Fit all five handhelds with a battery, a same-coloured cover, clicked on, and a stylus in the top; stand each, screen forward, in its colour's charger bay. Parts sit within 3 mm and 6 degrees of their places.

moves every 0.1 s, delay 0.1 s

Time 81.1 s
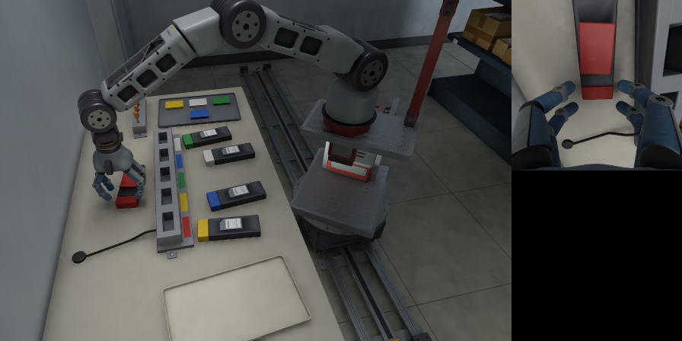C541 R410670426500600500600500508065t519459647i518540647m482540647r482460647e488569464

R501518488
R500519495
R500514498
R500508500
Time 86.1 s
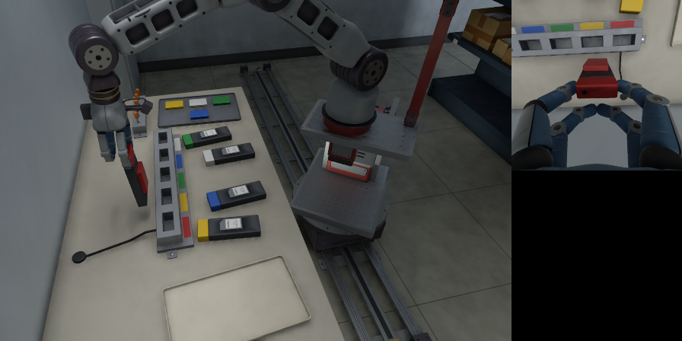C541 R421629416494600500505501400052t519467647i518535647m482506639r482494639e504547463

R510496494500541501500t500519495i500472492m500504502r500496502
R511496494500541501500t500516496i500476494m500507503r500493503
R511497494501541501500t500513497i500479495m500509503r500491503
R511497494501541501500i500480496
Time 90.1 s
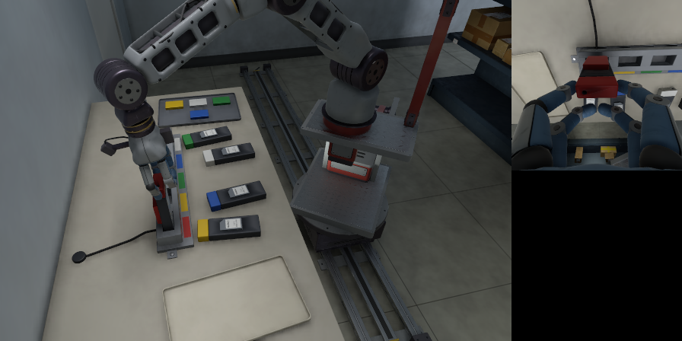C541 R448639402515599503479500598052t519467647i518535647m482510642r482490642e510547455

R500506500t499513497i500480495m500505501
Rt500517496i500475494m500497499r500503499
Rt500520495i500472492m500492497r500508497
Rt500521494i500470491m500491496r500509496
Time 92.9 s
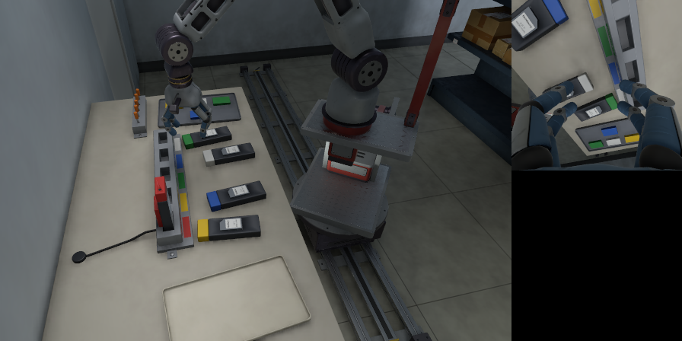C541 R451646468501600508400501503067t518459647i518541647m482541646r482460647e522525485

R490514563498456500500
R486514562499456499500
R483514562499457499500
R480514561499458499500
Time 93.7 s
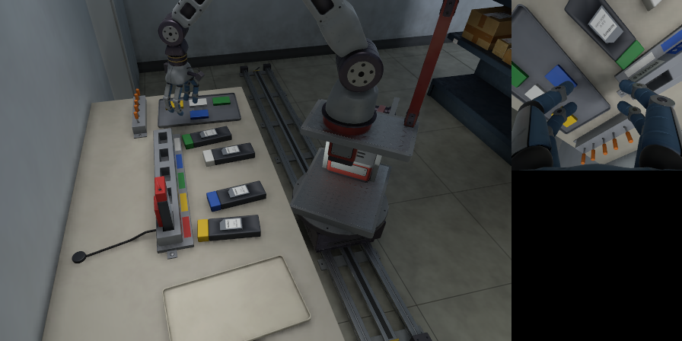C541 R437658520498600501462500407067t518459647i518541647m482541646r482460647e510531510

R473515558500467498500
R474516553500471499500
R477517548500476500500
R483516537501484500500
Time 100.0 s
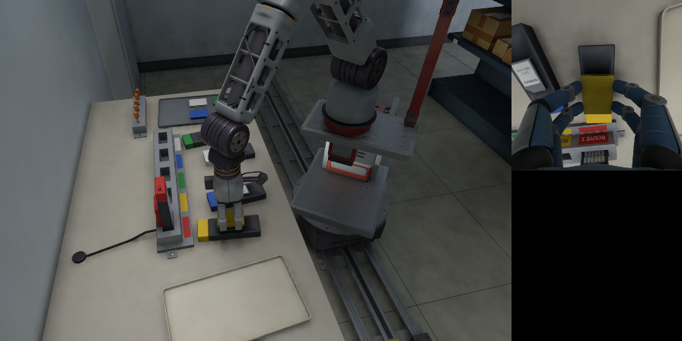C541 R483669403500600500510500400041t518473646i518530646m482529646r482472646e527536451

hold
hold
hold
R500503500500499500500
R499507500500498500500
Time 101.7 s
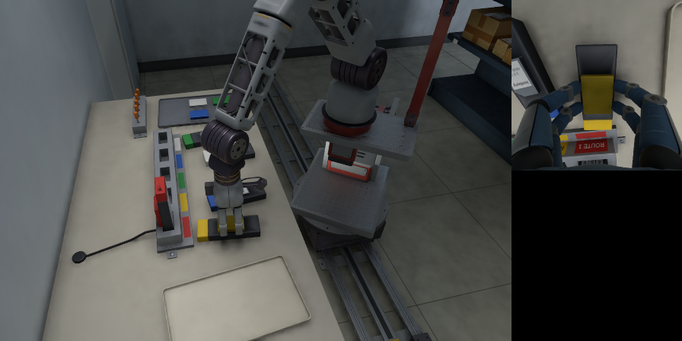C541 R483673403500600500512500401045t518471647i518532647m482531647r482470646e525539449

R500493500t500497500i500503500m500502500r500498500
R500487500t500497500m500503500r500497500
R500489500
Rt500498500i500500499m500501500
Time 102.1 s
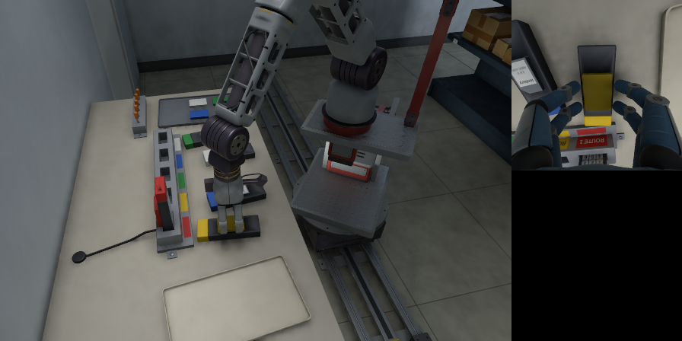C541 R483670403500600500512500401050t518468647i518534647m482533647r482468646e526537450

Ri500499500m500499500
Rm500499500
Rt500502500i500499500m500498500r500501500
Rt500506500i500495500m500495500r500505501
Rt500509500i500492500m500492500r500508501
Rt500510500i500489500m500490500r500510500
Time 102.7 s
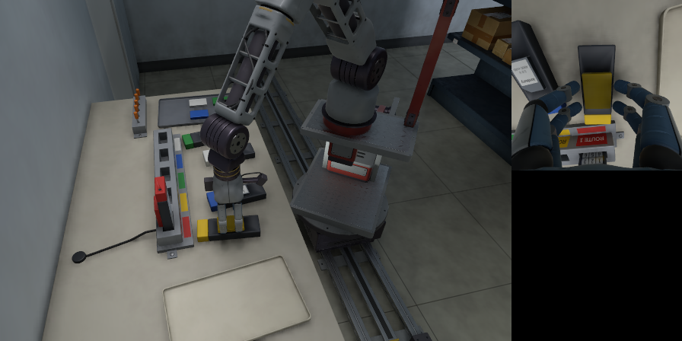C541 R483669403500600500512500401048t518469647i518533647m482532647r482469646e526537451

Rt500505500i500489500m500489500r500511500
Rt500505500i500495500m500495500r500506500
Rt500504500i500495500m500495500r500505500
Rt500505499i500494498m500494498r500506498
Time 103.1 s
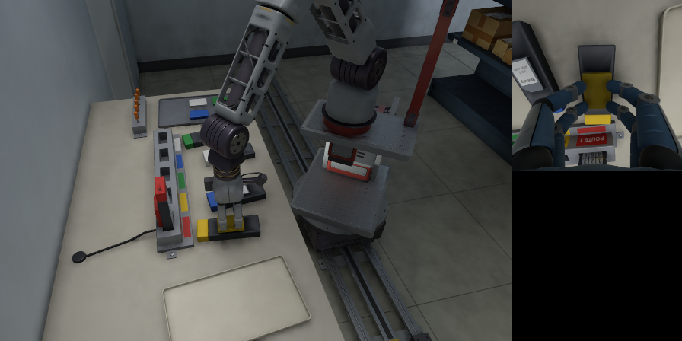C541 R483669403500600500512500401027t518478647i518521647m482521647r482480647e526537451

Rt500501500i500499500m500498500r500502500
Rt500502499i500497499m500497499r500503499
Rt500508498i500490497m500489497r500511497
R500501500t500500501i500500501m500500501r500499500
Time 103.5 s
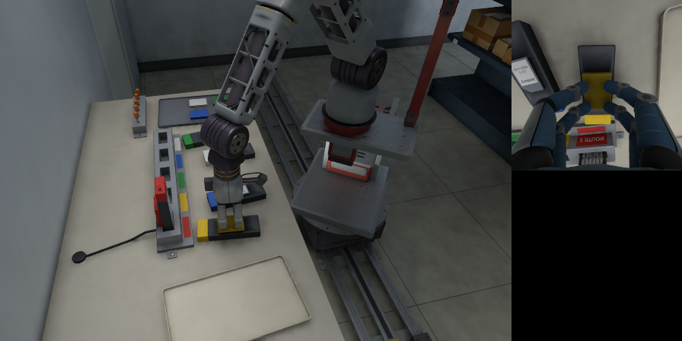C541 R483669403500600500512500401020t518482646i518518646m482518646r482483646e526537451

R500501499500500499500t500498501m500503501r500496501
R500501499
R500501500
Ri500501500
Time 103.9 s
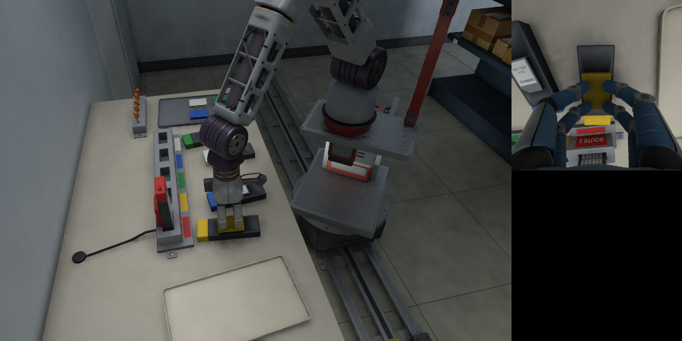C541 R483670403501600500512500401019t518483647i518517647m482517646r482483646e526537451

R501502500
R501505500
R500509500
R500512500
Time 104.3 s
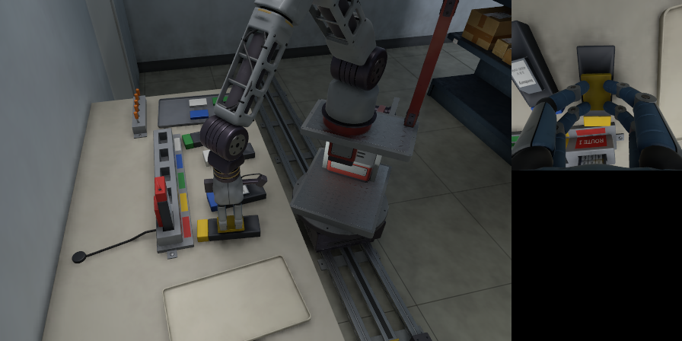C541 R483670403501600500512500401020t518482647i518518646m482518646r482482646e526538450

R500514500
R500514500m500501501r500500501
R500512500t500503499i500496499m500496499r500504499
R500504501t500509497i500487496m500488496r500513496
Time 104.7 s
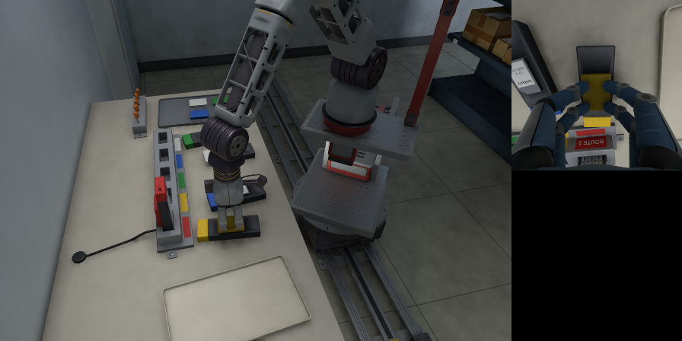C541 R483671403500600500512500401020t518482646i518517646m482517646r482482646e526538450

R500496501t500515494i500479491m500479491r500521491
R500493500t500515494i500480491m500480491r500521491
Rt500492503i500511504m500511504r500490504
hold
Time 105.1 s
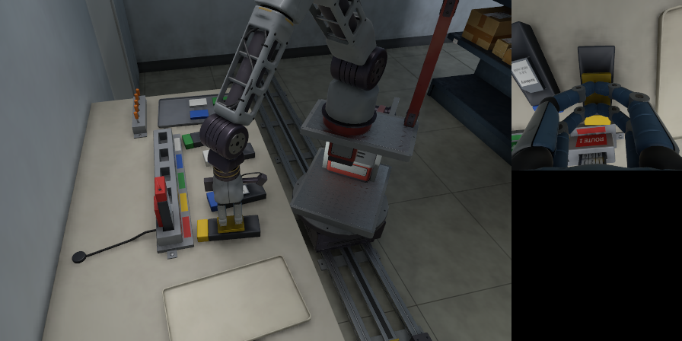C541 R483669403501600500512500401000t518492642i518504641m482506641r482494641e526537451

Ri500513505
hold
Rt500498501i500503501m500503501r500497501
R495500500t500495501i500505501m500505501r500495501
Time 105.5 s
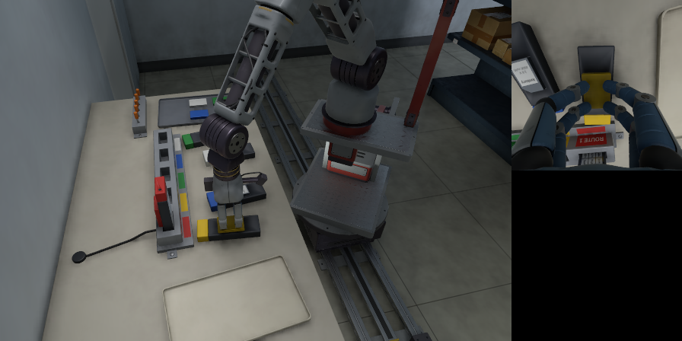C541 R483669403501600500512500401019t518482646i518517646m482518646r482483646e526537451

R487500499t500492500i500508500m500508500r500492500
R481501498500500502500t500490500i500511500m500510500r500489500
R477501497499500506500t500489500i500512500m500511500r500488500
R475501498499501510500t500489500i500512500m500512500r500488500
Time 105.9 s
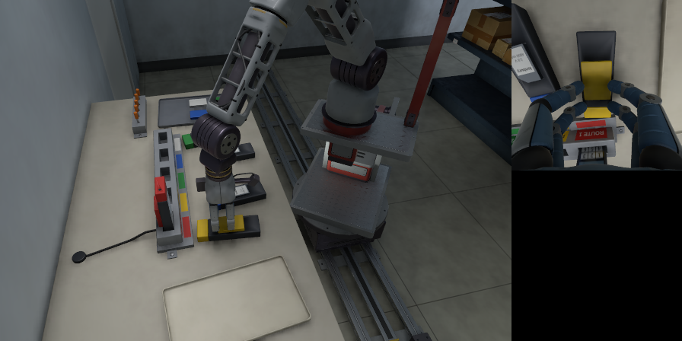C541 R477669402499600500512500401037t518473647i518526647m482526646r482474647e524538451

R475501498499501512500t500489500i500512500m500512500r500488500
R476502497499501512500t500489500i500512500m500512500r500488500
R476503497499500511500t500493500r500492500
R480508498499500509500
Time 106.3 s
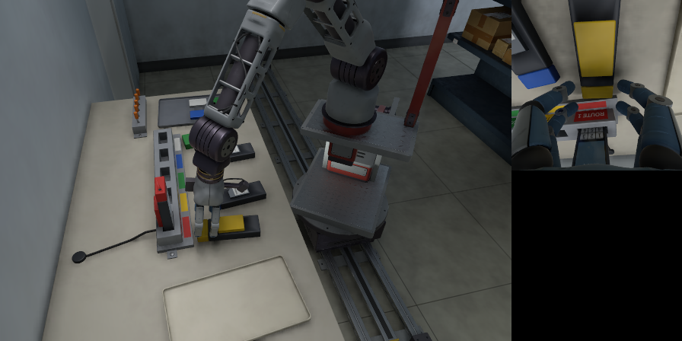C541 R466670401483598498510500401065t518459647i518540647m482540647r482460647e523540450

R486516499
R493518500500500503500
R497513500
R501507500
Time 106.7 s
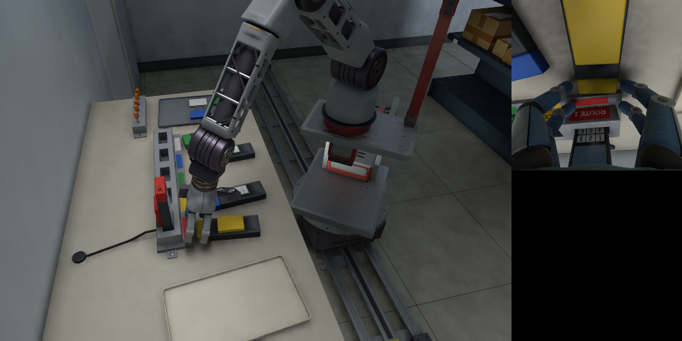C541 R461676401476597497511500401070t518457647i518543647m482543647r482458647e520543448

hold
R500500500
hold
Rt500501500i500499500m500499500r500501500
Rt500504500i500496500m500496500r500504500
Rt500508500i500493500m500492500r500508500
Rt500510500i500490500m500490500r500510500
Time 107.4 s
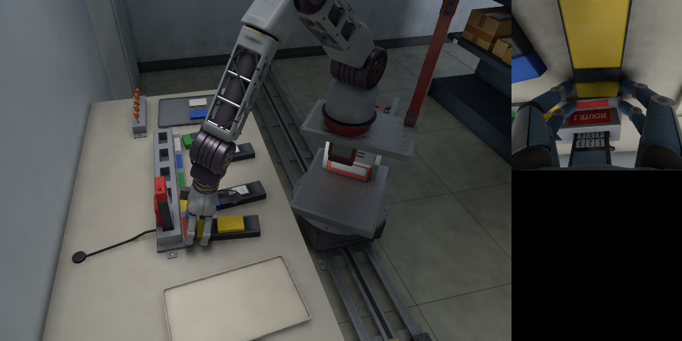C541 R461677401476597497511500401068t518459647i518542647m482542647r482458647e520544447

Rt500501500i500498500m500498500r500502500
Rt500504499i500493499m500493499r500507499
Rt500509498i500486497m500488498r500512498
Rt500512497i500482496m500484496r500516496
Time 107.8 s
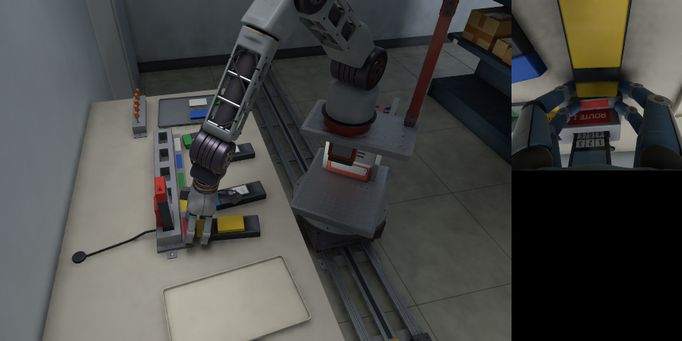C541 R461677401476597497511500401055t518465646i518536647m482533646r482467646e520544447

Rm500488497r500512497
R500493500t500515497i500480496m500490498r500510498
R500484500
R499471500500500496500
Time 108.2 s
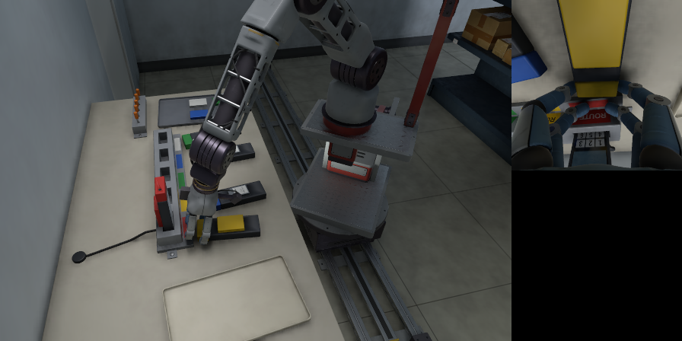C541 R461675401476597497511500401053t518466646i518535646m482518643r482483643e521543448

R499461500501500492500m500499500r500501500
R498457500501501489500t500512498i500481497m500502501r500498501
R499462499501500487500t500511498i500483497m500504501r500496501
R498469499501500488500t500510499i500485498m500505502r500495502
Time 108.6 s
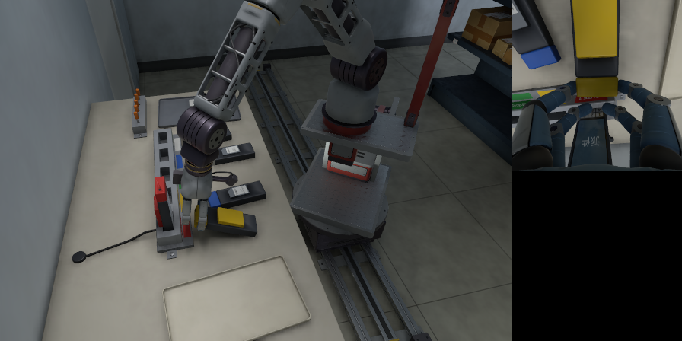C541 R461662401484599499510500401053t518467646i518535647m482516643r482485643e522538452

R499475500501500490500t500509498i500486497m500505501r500495501
R499479500501500493500t500510498i500485497m500502500r500498500
R499482500500500496500m500501500r500499500
R500483500500500498500t500512497i500482496m500497499r500503499
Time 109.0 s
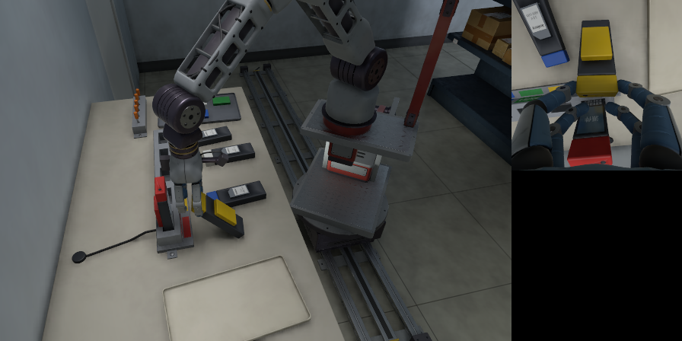C541 R461651400499600500510500401053t518466647i518535647m482521644r482480644e521538455

R500483500t500514497i500479495m500495499r500505499
R500485500
R500488500i500480496m500498500r500502500
R500492500t500511498i500483497m500502501r500498501
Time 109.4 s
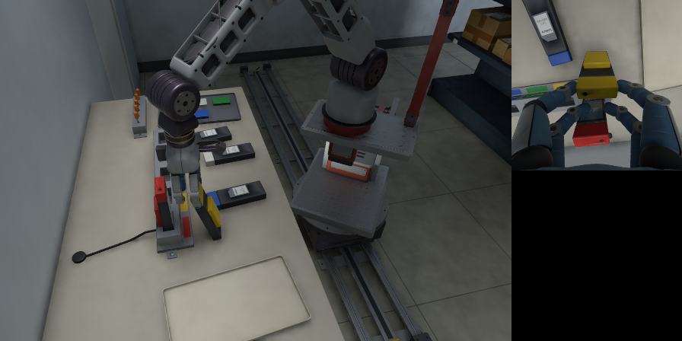C541 R461644400500600500510500401053t518467647i518535647m482517643r482483643e522536457

Rt500509498i500486497m500505501r500495501
Rt500507499i500488498m500507502r500493502
Ri500489498m500506501r500494501
Rt500510498i500485497m500501500r500499500
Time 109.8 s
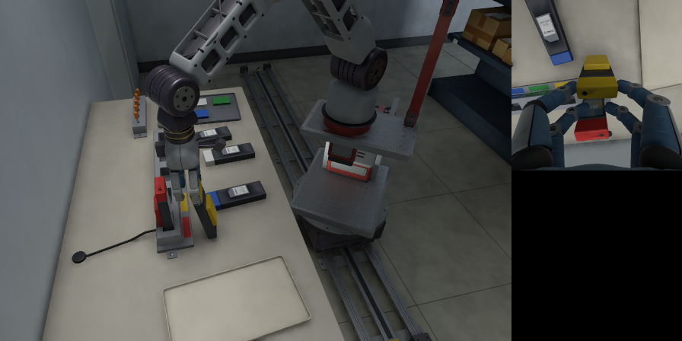C541 R461642400500600500510500401053t518466647i518535647m482521644r482480644e523535457

R500495501t500520495i500471492m500485495r500515495
R500489502t500532489i500456483m500469486r500531486
R499481509t500536486i500450477m500467482r500533482
R498475518t500536486i500451478m500479489r500521489
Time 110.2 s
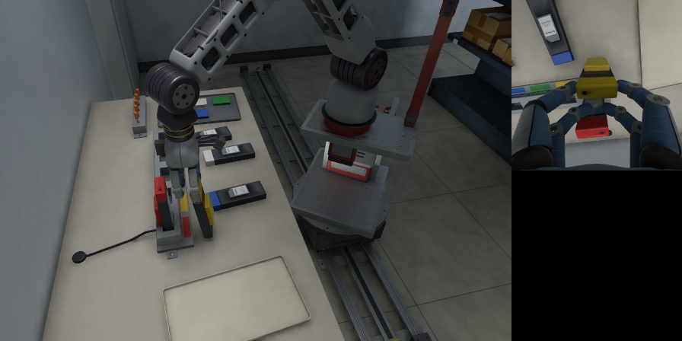C541 R461640401500600500510500401052t518467647i518535647m482509640r482491640e523534458

R497477523500511500500t500530490i500458485m500492497r500508497
R498485521500526501500t500524494i500466490m500499501r500501501
R498492518501536501500t500520496i500472493m500504503r500496503
R499494516501540502500t500516497i500477495m500508504r500492504
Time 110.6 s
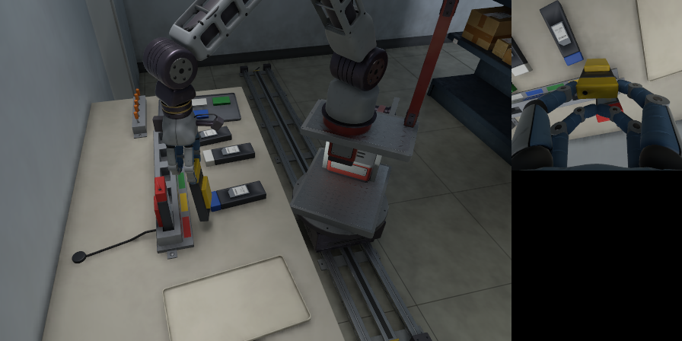C541 R459632409499600500493500400052t518468647i518535647m482506639r482494640e526529464

R498495515501540502500t500513498i500481497m500511504r500489504
R498495514501540502500t500510498i500484497m500511503r500489503
R497497512502540502500t500509498i500487498m500510502r500490502
R498496512502540502500
